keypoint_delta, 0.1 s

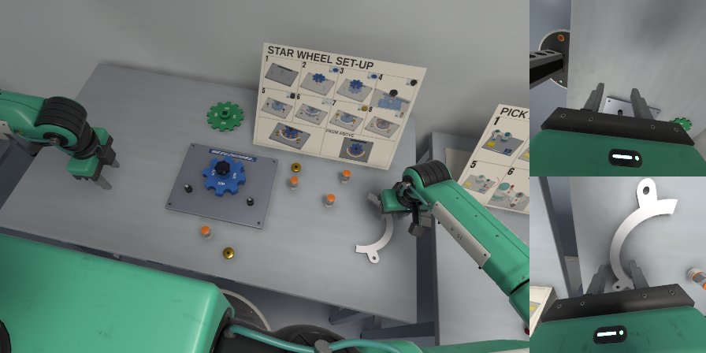R 344 789 307, 1 100 0, -100 1 -4, 42. L -377 678 370, 0 100 1, 10 -1 100, 51. Base. Camera 825, 1 88 47, 100 -1 0

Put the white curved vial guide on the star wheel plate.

R502506500 L500500500500500500500500500 B500500500
